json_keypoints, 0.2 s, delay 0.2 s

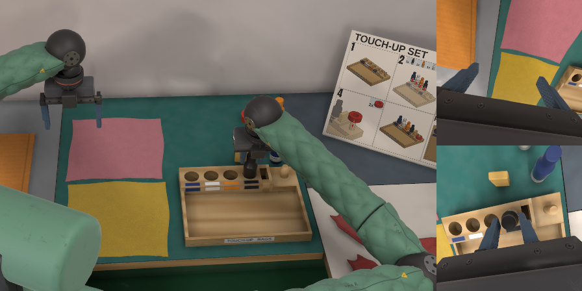R 761 -474 914, 34 0 -94, 0 -100 0, 35. L 800 -39 1017, 0 0 -100, 0 -100 0, 110. Base. Camera -585 -182 2127, 75 -11 -65, -11 -99 5
{"right": {"points": [720.3, -474.7, 1027.2, 761.5, -446.6, 914.6, 761.4, -502.1, 914.4]}, "left": {"points": [799.8, -39.0, 1136.8, 799.6, -103.7, 1016.7, 799.6, 26.3, 1017.0]}, "base": [0.0, 0.0, 0.000]}

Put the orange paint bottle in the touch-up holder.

{"right": {"points": [721.6, -475.7, 1062.0, 763.0, -447.9, 949.4, 762.4, -503.3, 949.2]}, "left": {"points": [799.6, -38.7, 1137.0, 799.4, -103.6, 1016.9, 799.4, 26.4, 1017.1]}}
